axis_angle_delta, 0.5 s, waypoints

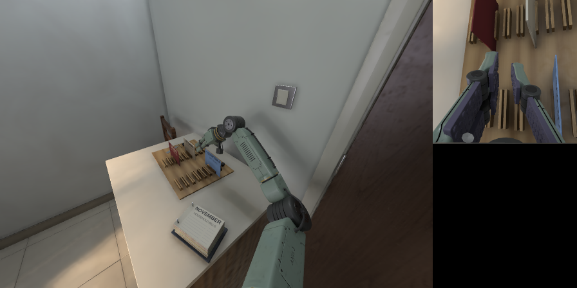R 855 225 163, 26 69 -67, 71 -61 -35, 14. Base. Camera 245 18 552, 85 17 -50, 20 -98 0

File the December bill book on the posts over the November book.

position: 6.2 4.6 -0.9; rotation: -0.46 -0.88 -0.14 21.3
